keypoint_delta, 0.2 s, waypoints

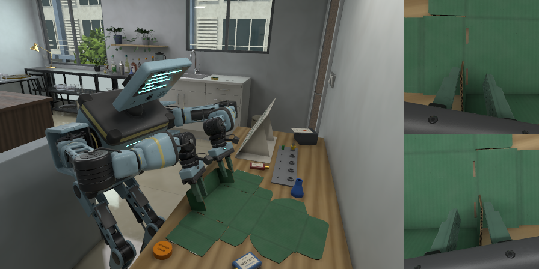R 9 535 784, 34 92 -20, -37 -6 -93, 35. L 122 536 962, 32 92 -23, -69 5 -73, 35. Base. Camera 614, 1 35 94, 100 -2 0

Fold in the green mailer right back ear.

R487463499507497491490503499 L495464512511497499496503511 B500500500
